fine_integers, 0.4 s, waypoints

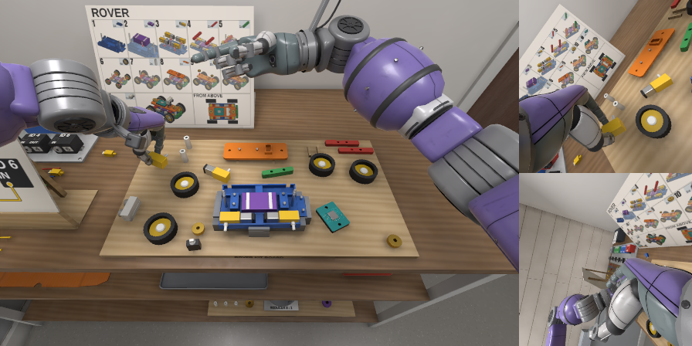R 543 63 1093, -72 67 20, 58 73 -35, 52, tips 15 1 124, 15 92 125, 7 44 75, -10 41 66. L 534 227 889, 1 20 -98, -95 30 5, 4, tips 15 -33 124, 16 -60 125, 7 -44 66, -10 -42 57. Base. Head 0 50. Camera 179 0 1254, 64 0 -77, 0 -100 0
54251,6345,109306,-7330,-11671,-3199,5174,1485,123,12420,1464,9240,12513,662,4353,7456,-991,4050,6586,53379,22679,88882,-17758,24250,2353,426,1463,-3286,12398,1586,-6042,12531,653,-4383,6560,-993,-4150,5747,0,0,0,11,8736

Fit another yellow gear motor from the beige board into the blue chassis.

54246,6328,109309,-7337,-11669,-3203,5132,1487,132,12423,1467,9180,12504,662,4385,7413,-994,4061,6535,52974,21453,91633,-13452,25445,3451,0,1789,-5995,11247,2050,-3401,11356,658,-4493,6268,-994,-4236,5576,-3,-4,0,14,8727
